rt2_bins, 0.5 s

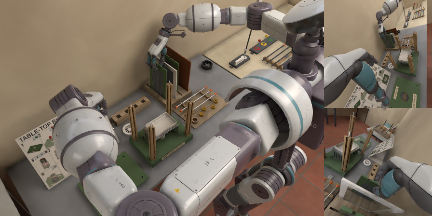R 734 -8 226, -1 0 -100, 0 100 0, 21, tips 22 38 153, 30 79 155, 6 79 154. L 458 519 427, 0 0 -100, -71 71 0, 119, tips 22 14 152, 30 -130 154, 6 -130 154. Base. Camera -192 769 1241, 50 -43 -75, -66 -75 0

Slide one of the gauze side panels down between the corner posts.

0 128 128 128 128 128 128 229 128 132 128 128 124 128 128 124 129 128 128 128 128 128 128 0 128 128 128 128 128 128 128 128 128 128 128 128
